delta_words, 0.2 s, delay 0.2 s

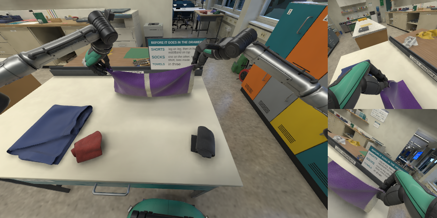R 140 243 505, -21 92 33, -20 -37 91, 0, tips 17 37 125, 21 51 126, 6 46 125, -13 46 122, -28 49 110. L -275 238 494, 3 90 43, 100 0 -7, 0, tips 19 -42 124, 23 -55 127, 7 -49 126, -12 -47 122, -28 -49 109. Base. Head 6 36. Camera 1232, -1 73 68, 100 2 0

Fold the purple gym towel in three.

R right 12 down 33 near 39 tipnear 1 ccw 4 tipright 1t503538480i498477489m500489494r500500500l500500500 L right 11 down 33 near 40 tipaway 0t502463479i495528487m498511494l500500500 E499500
